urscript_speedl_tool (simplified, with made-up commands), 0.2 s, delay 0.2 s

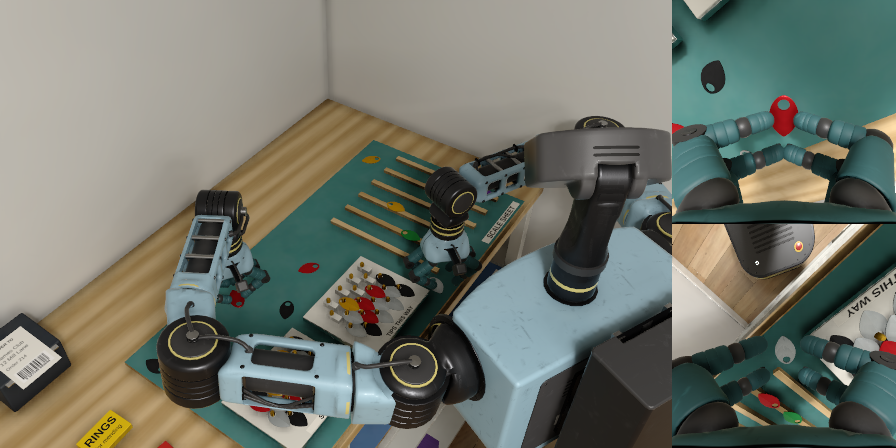R 179 985 871, 0 100 -3, -98 0 -20, 28, tips 19 -22 109, 19 22 109, -19 22 109, -19 -22 109. L -209 971 833, -2 100 4, -91 0 -41, 16, tips 18 16 109, 19 -16 109, -19 -6 108, -19 6 108. Base. Camera 1023, -1 69 72, 100 2 0

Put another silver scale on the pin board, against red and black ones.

right: speedl(in_tool([-0.002, 0.002, 0.003, 0.00, 0.00, 0.00]), a=5)
right: rq_move(192)
right: set_thumb([0.000, 0.000, 0.000])
right: set_index([0.000, 0.000, 0.000])
right: set_middle([0.000, 0.000, 0.000])
right: set_ring([0.000, 0.000, 0.000])
left: speedl(in_tool([0.007, -0.145, 0.001, 0.03, -0.01, 1.61]), a=5)
left: rq_move(252)
left: set_thumb([0.000, 0.000, 0.000])
left: set_index([0.000, 0.000, 0.000])
left: set_middle([0.000, 0.000, 0.000])
left: set_ring([0.000, 0.000, 0.000])
set_base([0.000, 0.000, 0.00])
